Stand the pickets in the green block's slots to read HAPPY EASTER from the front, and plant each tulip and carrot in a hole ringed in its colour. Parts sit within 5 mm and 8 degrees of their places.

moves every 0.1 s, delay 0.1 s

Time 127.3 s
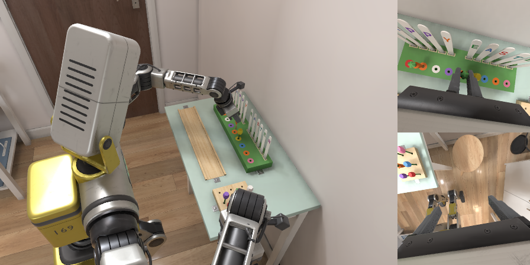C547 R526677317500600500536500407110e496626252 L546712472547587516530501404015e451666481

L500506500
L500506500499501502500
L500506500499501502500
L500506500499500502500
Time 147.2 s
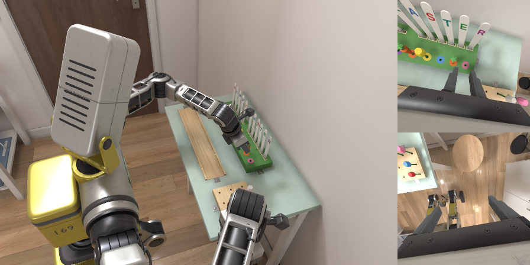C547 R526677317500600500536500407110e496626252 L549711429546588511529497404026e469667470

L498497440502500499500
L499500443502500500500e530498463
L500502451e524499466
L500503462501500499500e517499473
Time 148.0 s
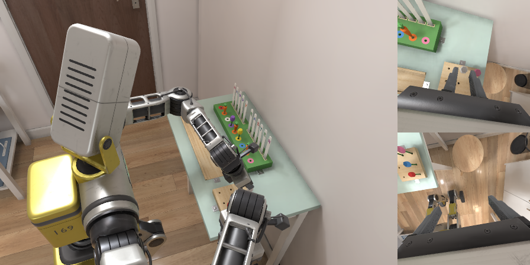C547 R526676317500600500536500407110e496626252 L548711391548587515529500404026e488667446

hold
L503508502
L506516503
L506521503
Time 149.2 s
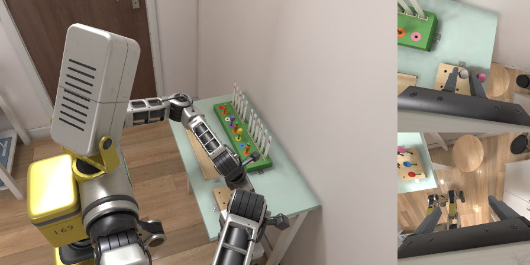C547 R526677317500600500536500407110e496626252 L551721391548587515529500404025e487672445

hold
hold
L500495500
L500485501
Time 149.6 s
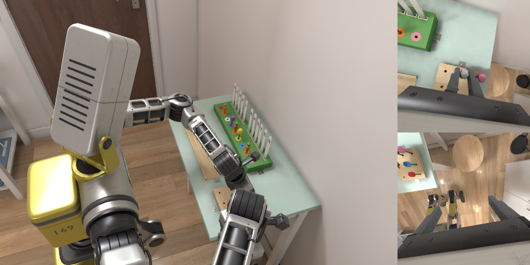C547 R526677317500600500536500407110e496626252 L551721391548587515529500404020e487672445

L496478511
L490476527e489485525
L485479542499500500500e478487539
L482488552e470493543
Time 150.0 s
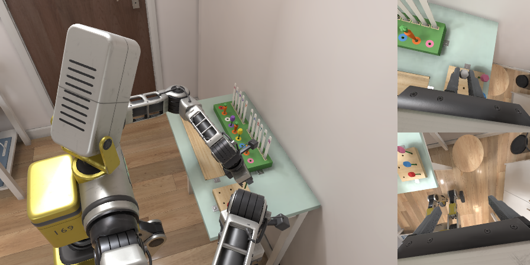C547 R526677317500600500536500407110e496626252 L547711402548586514529499404020e482667456

L482495558e462496545
L483497560499500500500
L484499560
L486500560
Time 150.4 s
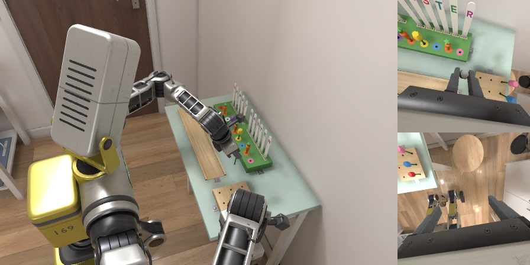C547 R526676317500600500536500407110e496626252 L539709428548587513529498404020e464666474

L488500560
L490500561e459495520
L493500562499499500500e462493516
L496500562
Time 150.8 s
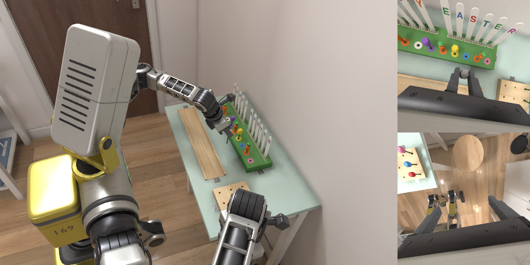C547 R526676317500600500536500407110e496626252 L535709452548587513529498404020e449665482

L500501561
L505501560500500500500
L509502554
L510504545500500500500
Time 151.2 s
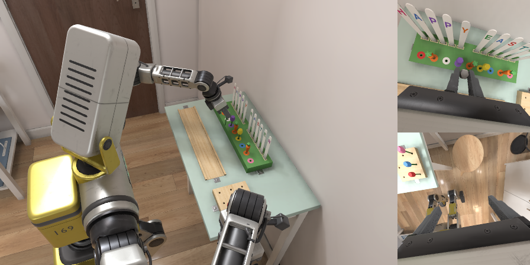C547 R526676317500600500536500407110e496627252 L536709479548587512530497405020e439664485

L510505532
L507507519
L504506508
L501503503
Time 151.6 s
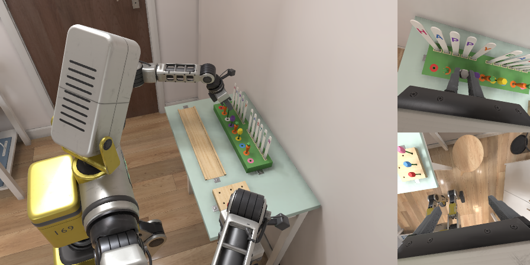C547 R526677317500600500536500407110e496627252 L540712491548587512530496405020e441665485

hold
hold
hold
L500501499499500499500
L500503499
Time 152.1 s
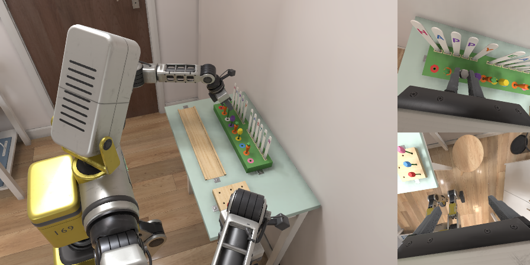C547 R526677317500600500536500407110e496626252 L540712492548587512530497405020e441666485

L500505500499500498500
L500505500
L500505500500500499500
L500505500
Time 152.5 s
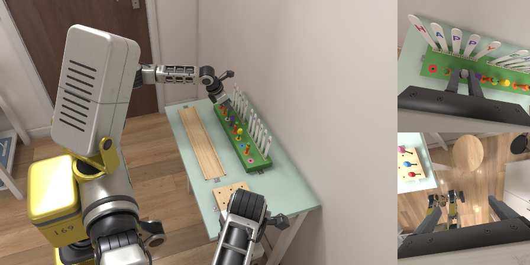C547 R526677317500600500536500407110e496626252 L540714492551586511529495405020e440667485

L500506500
L500506500
L500506499
L500505499
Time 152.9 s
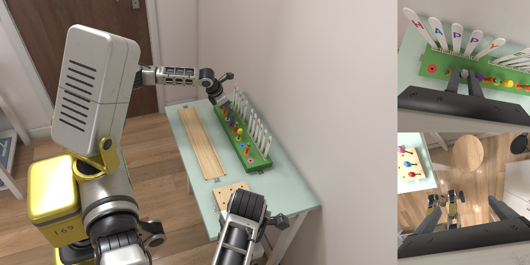C547 R526677317500600500536500407110e496626252 L540717492551586511529495405020e440668485

L500506500
L500506500
L500506500
L500505500
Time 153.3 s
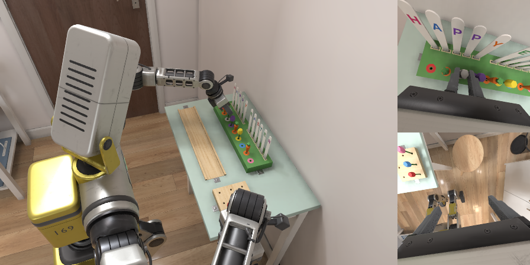C547 R526677317500600500536500407110e496626252 L540719492551586511529495405020e440668485

L500505500
L500504500
L500503500
hold
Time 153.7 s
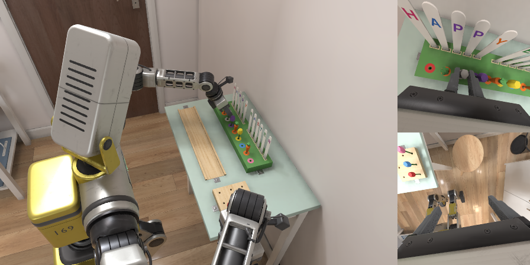C547 R526677317500600500536500407110e496627252 L540721492551586511529495405020e440669485

hold
L500501500500500500510
L500501500500500500507e501498500
Le500498500
hold
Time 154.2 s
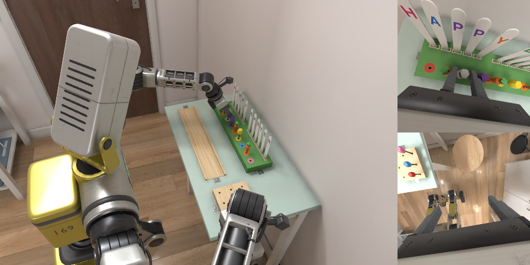C547 R526676317500600500536500407110e496626252 L540721492551586511529495405027e440669485

L497494496
L492482490
L488475476
L487477457
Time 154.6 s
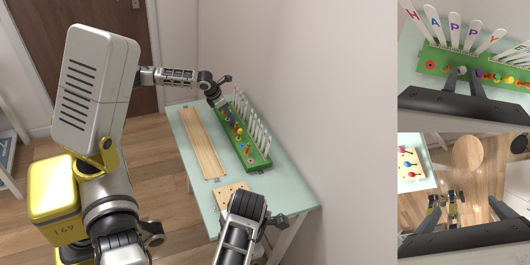C547 R526677317500600500536500407110e496626252 L537716488551585511530495405027e438668485

L488483443501500501500e500492501
L491489438
L494494435501500501500
L496496434
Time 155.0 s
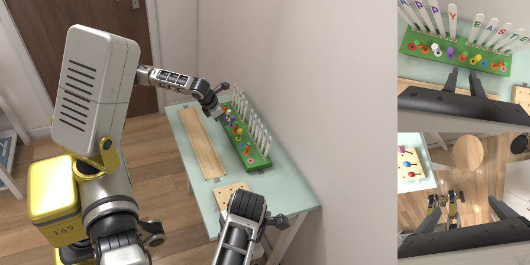C547 R526676317500600500536500407110e496626252 L532709459550586513530497405027e440665485

L497497434501501501500
L497498435e540499484
L497500435500500501500
L497500434
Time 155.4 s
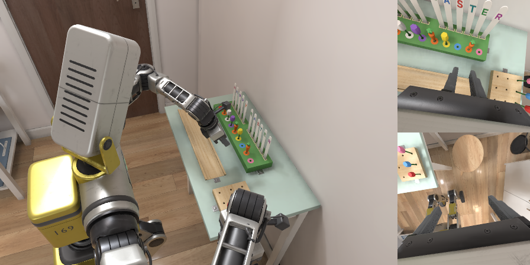C547 R526677317500600500536500407110e496626252 L531708434549586513529498404027e452665481

L498501434500500501500
L498501435501500501500
L498502435e545502454
L499502435e540501451
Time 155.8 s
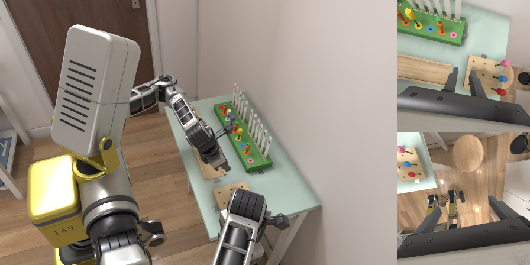C547 R526676317500600500536500407110e496626252 L530709405548586514529499404027e473667466

L499502440e533502451
L499503447e525504455
L499503459e517503464
L499503473e510502475
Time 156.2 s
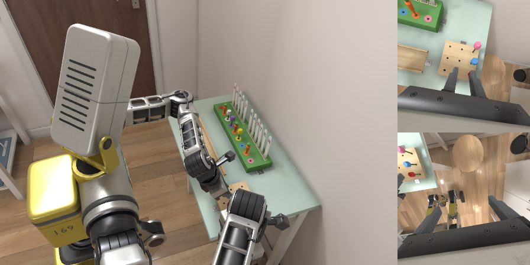C547 R526677317500600500536500407110e496626252 L529710380548587514529500404027e488668445

L500501486
L500500495
hold
hold
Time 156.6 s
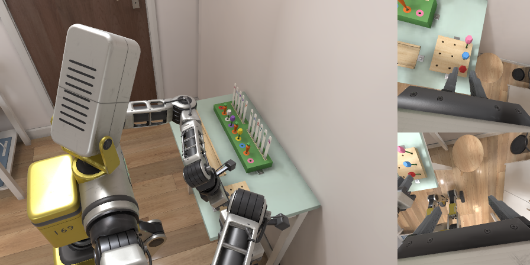C547 R526677317500600500536500407110e496626252 L529711374548587514529499404027e491669437

L503508501
L505516502
L506521502
L506521502501500500500
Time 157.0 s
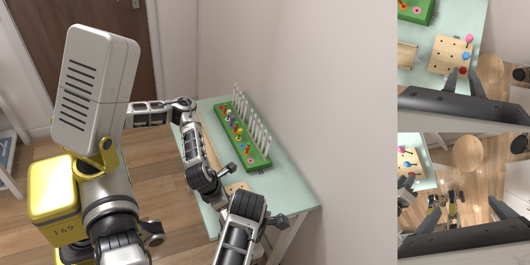C547 R526677317500600500536500407110e496626252 L530715375548587514529499404027e491671438

L503516501
L502509500
hold
L500501500
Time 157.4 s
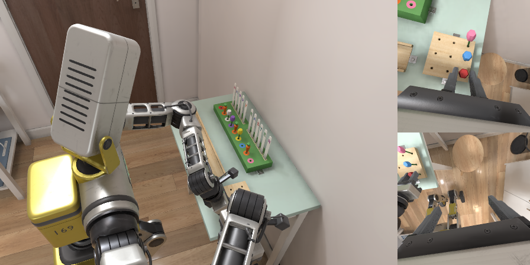C547 R526677317500600500536500407110e496626252 L532721375548586515529500404027e490674437

hold
hold
L500500500500500500473
hold
hold
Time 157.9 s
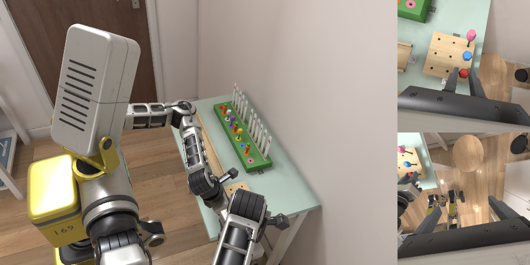C547 R526677317500600500536500407110e496626252 L532721375548586515529500404020e490674437

hold
L500494501
L500484501
L500478513e498486513
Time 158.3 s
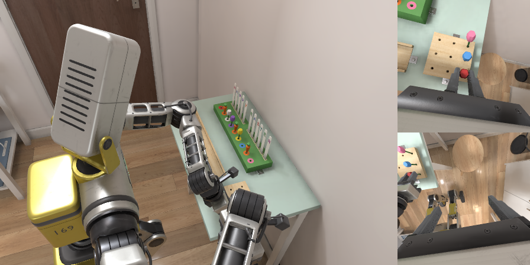C547 R526677317500600500536500407110e496626252 L532718375548586515529500404020e490673438

L500476532e491483529
L500481549
L498489560
L497495564501500501500
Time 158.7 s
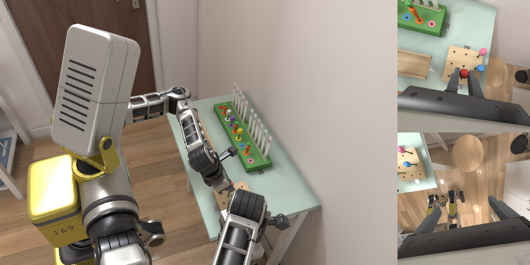C547 R526677317500600500536500407110e496626252 L532710391548586515529500404020e486668449

L495497564e461494546
L494498564e455495544
L494499564e452495539
L493500564e450496533
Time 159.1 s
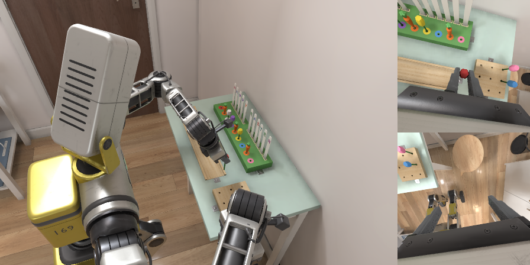C547 R526676317500600500536500407110e496626252 L530709420548587515529501404020e468666471

L493500565e450496527
L493500565501499500500e451495522
L494500565
L496500564501500500500
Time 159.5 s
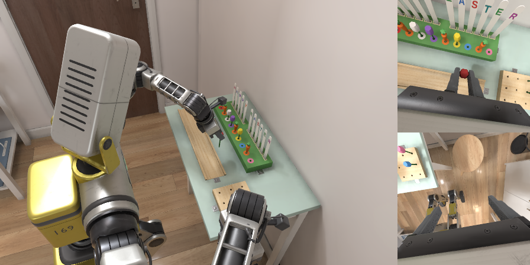C547 R526676317500600500536500407110e496626252 L527709449548587516529501404020e446664483

L498500564
L500500564
L502500564501500500500
L506501564
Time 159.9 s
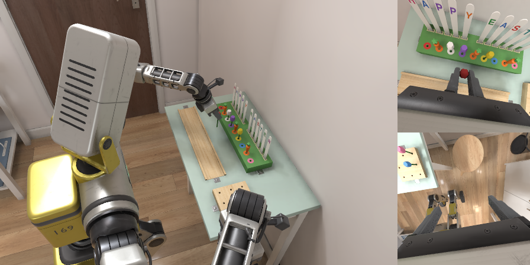C547 R526677317500600500536500407110e496626252 L526709481547587516529502404020e430663487

L510501563e504496500
L512502557501500500500e513497499
L513503547
L512506533
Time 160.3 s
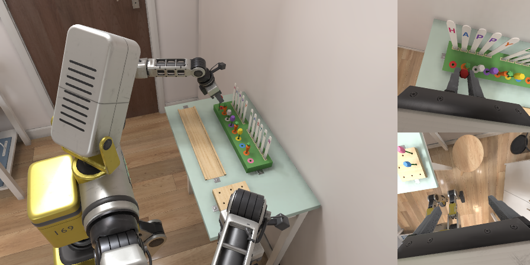C547 R526677317500600500536500407110e496627252 L531710504547587517529502404020e432662487

L509507519
L505505509
L502503503
hold
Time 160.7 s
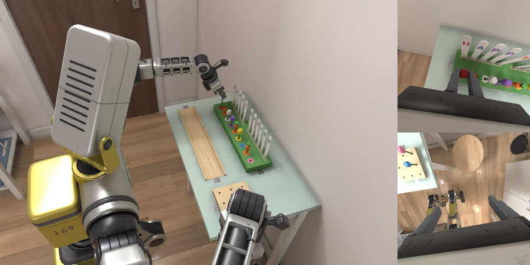C547 R526676317500600500536500407110e496627252 L534712512547586517529503404020e437664486

hold
hold
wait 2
L500502499
L500504500
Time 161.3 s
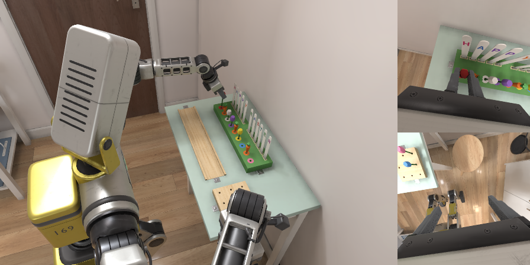C547 R526677317500600500536500407110e496627252 L534712512547586517529503404020e437664486

L500505500501500499500
L500505500
L499505500
L499505501
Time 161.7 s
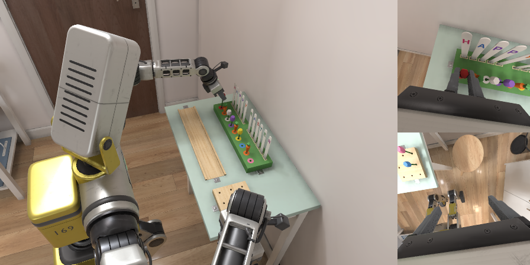C547 R526677317500600500536500407110e496627252 L534715512548586518529504404020e437665486

L500506500
L500506500
L500506500
L500505500
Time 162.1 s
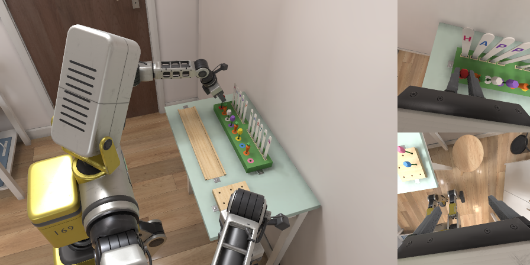C547 R526677317500600500536500407110e496627252 L534717512548586518529504404020e437666486

L500505500
L500505500
L500506500
L500506500
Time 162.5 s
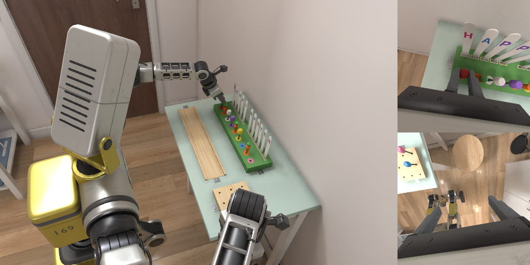C547 R526677317500600500536500407110e496627252 L534719512548586518529504404020e437666486

L500505500
L500503500
L500503500
hold
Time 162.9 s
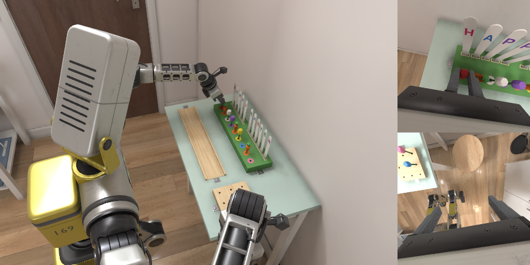C547 R526676317500600500536500407110e496627252 L533721512548586518529504404020e437667486

hold
L501501500500500500510
L501501500500500500507
hold
hold
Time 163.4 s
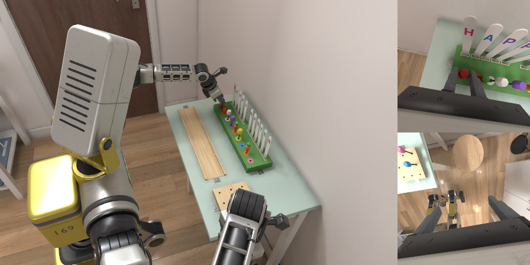C547 R526677317500600500536500407110e496627252 L534721512548586518529504404027e437667485

L499498499
L495489494
L491480486
L491477470499500500500
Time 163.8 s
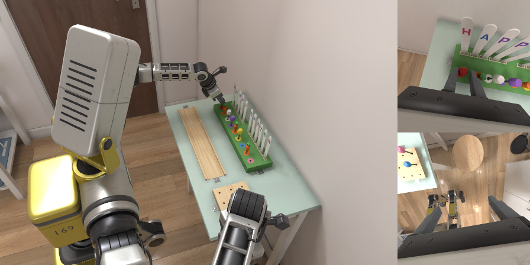C547 R526677318500600500536500407110e496627252 L532718510548586518529504405027e436667486

L494480452
L497486444
L499491441e503494500
L502494439499500500500
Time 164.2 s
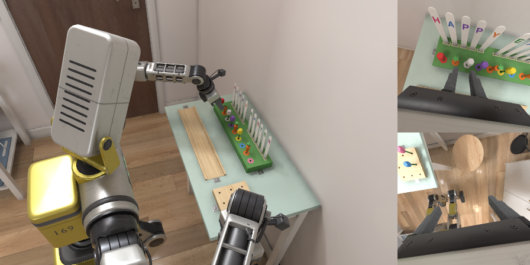C547 R526676317500600500536500407110e496626252 L530710485548586518529503404027e432663487

L503496439
L504498439499500501500
L504499439
L505499439499500500500
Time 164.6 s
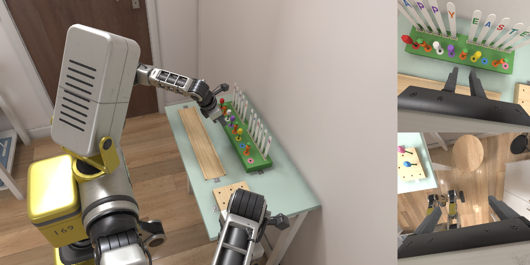C547 R526677317500600500536500407110e496626252 L531709462548586517530502404027e438664485

L505499439498501500500e537501486
L505500439e539501483
L505500440e542502478
L506501440e543502474
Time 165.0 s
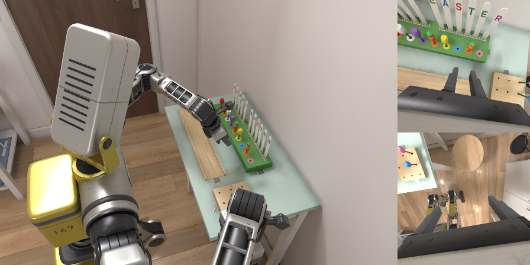C547 R526677317500600500536500407110e496626252 L533709431548586515529501404027e459665477

L506501439e544502468
L506501439499500500500e543503462
L506501440e539503460
L506502441e536502456
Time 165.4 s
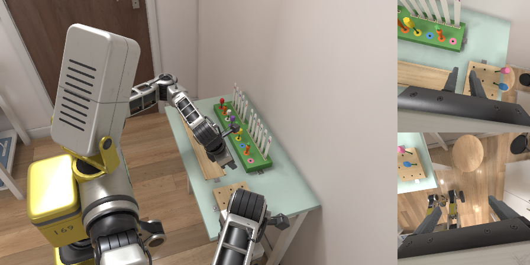C547 R526677317500600500536500407110e496626252 L536709407548587515529500404027e474666466

L506502442
L505503450
L503503459
L502502471
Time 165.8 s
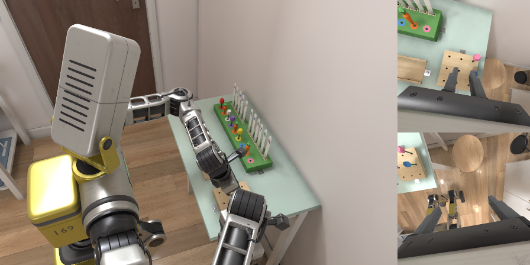C547 R526677317500600500536500407110e496626252 L538710382548587515529500404027e489667442

L502501482
L502501492
L501500498
hold
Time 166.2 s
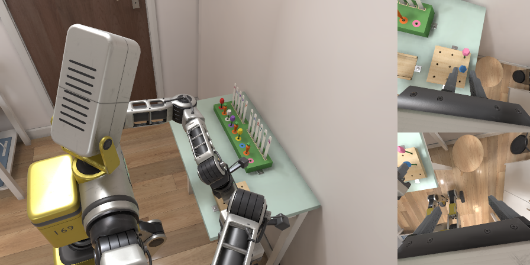C547 R526677317500600500536500407110e496626252 L539711377548587515529500404027e491668438

hold
L503507501
L506515503
L506521503
L505522502e499508499
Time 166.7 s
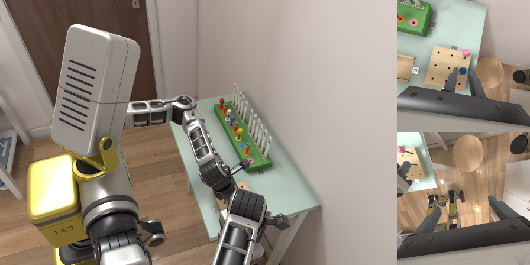C547 R526677317500600500536500407110e496626252 L541716378548587514529500404027e491671438

L503516501e499505500
L502509500e499503501
hold
L500501500
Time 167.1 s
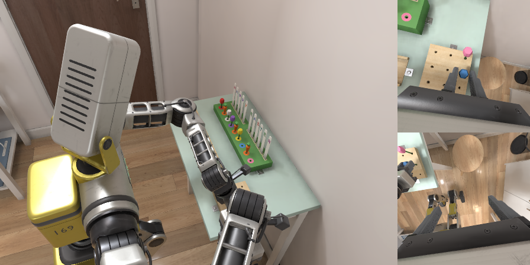C547 R526677317500600500536500407110e496626252 L542721378548587514529500404027e490672438

hold
hold
L500500500500500500473
hold
hold
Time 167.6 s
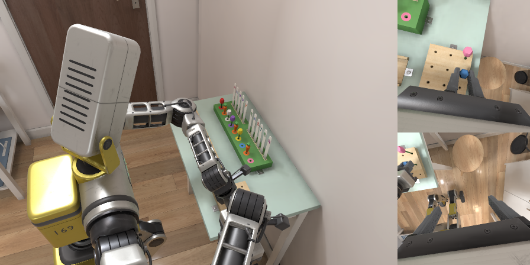C547 R526677317500600500536500407110e496626252 L542721378548587514529500404020e490672438

hold
L500495500
L500485501
L501477510
L503474526
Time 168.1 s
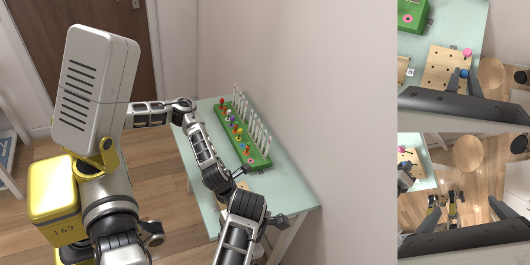C547 R526677317500600500536500407110e496626252 L542717378548587514529500404020e490670440

L505478543
L504488555501499501500e479490542
L503495561e474493543
L502498562501500501500e471496540
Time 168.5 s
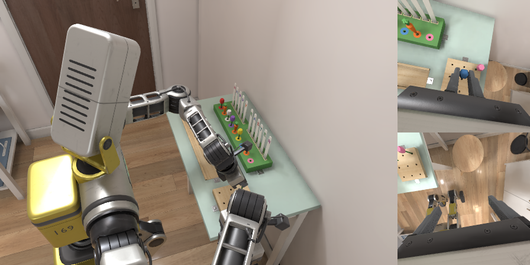C547 R526676317500600500536500407110e496626252 L543709395548587515529500404020e485666452

L502499562e468497538
L503500562501500500500
L506500561
L510500560501499501500
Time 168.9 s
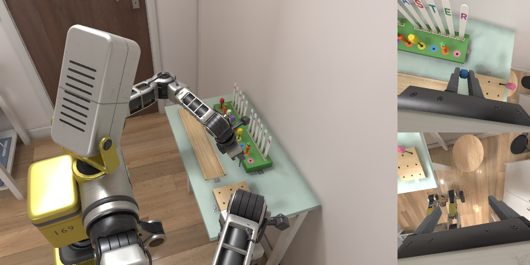C547 R526677317500600500536500407110e496627252 L544709423547587516529502404020e471665469

L512502554
L513504544501500500500
L512506531e494498504
L508508518e498500501
